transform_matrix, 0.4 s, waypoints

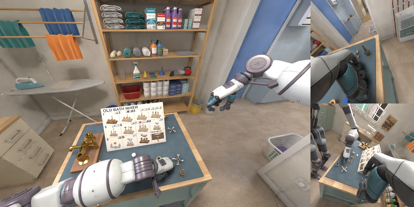R 487 -418 346, -1 -1 -100, 14 99 -1, 14, tips 24 34 133, 26 82 135, 8 54 93. L 359 -114 10, 0 0 -100, -47 88 0, 25, tips 24 -27 133, 25 -90 135, 9 -54 93. Base. Camera 126 -16 705, 79 -15 -59, -18 -98 0
right matrix: -0.991 0.135 -0.006 0.487 0.135 0.991 -0.007 -0.418 0.005 -0.008 -1.000 0.346; gripper: 0.014; thumb: 0.024 0.034 0.133; index: 0.026 0.082 0.135; middle: 0.008 0.054 0.093
left matrix: -0.883 -0.469 -0.003 0.359 -0.469 0.883 -0.003 -0.114 0.004 -0.001 -1.000 0.010; gripper: 0.025; thumb: 0.024 -0.027 0.133; index: 0.025 -0.090 0.135; middle: 0.009 -0.054 0.093
base: 0.000 0.000 0.000

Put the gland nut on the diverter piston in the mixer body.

right matrix: -0.991 0.135 -0.005 0.487 0.135 0.991 -0.007 -0.419 0.004 -0.008 -1.000 0.346; index: 0.026 0.083 0.135
left matrix: -0.884 -0.468 -0.005 0.359 -0.468 0.884 0.001 -0.114 0.004 0.003 -1.000 0.012; gripper: 0.017; thumb: 0.024 -0.029 0.133; index: 0.025 -0.085 0.135; middle: 0.009 -0.055 0.093
